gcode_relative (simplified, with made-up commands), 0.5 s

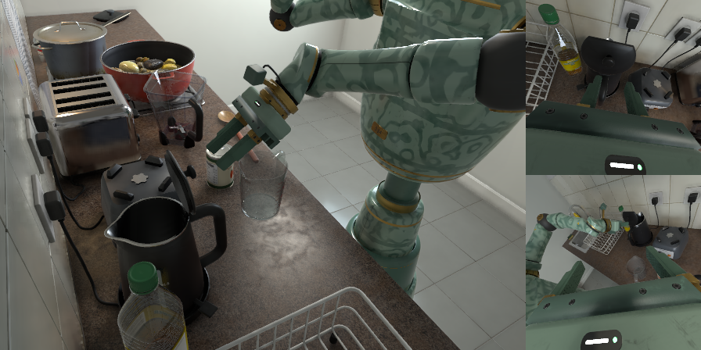R 345 -186 1442, 47 77 -43, 75 -61 -27, 110. L 596 126 1216, 77 3 -64, 6 -100 1, 41. Camera 741 645 1588, -32 -72 -61, -93 36 6

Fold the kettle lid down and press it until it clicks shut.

T2 G91 G1 X16.9 Y11.0 Z6.2 A0.1 B0.5 C3.8 S41.5
